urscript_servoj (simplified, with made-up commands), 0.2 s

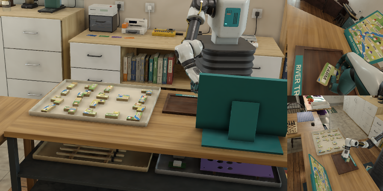R joints 38 16 87 38 -90 -33, 592 -266 53, 0 0 -100, 79 62 0, 13, tips 18 27 107, 17 65 108, 6 45 63, -10 42 56, -22 41 51. Torso joints 282. Base. Camera 2340 -663 708, -93 7 -35, 6 100 3
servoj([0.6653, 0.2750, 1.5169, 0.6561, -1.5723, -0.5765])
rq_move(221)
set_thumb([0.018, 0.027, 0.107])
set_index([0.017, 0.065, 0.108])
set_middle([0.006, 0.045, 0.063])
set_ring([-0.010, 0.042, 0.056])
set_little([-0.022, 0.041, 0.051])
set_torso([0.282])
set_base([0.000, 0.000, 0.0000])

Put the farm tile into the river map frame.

servoj([0.7947, 0.1974, 1.3194, 0.7030, -1.6428, -0.8611])
rq_move(255)
set_thumb([0.018, 0.036, 0.103])
set_index([0.020, 0.055, 0.104])
set_ring([-0.011, 0.043, 0.056])
set_little([-0.021, 0.041, 0.051])
set_base([0.000, 0.000, 0.0005])
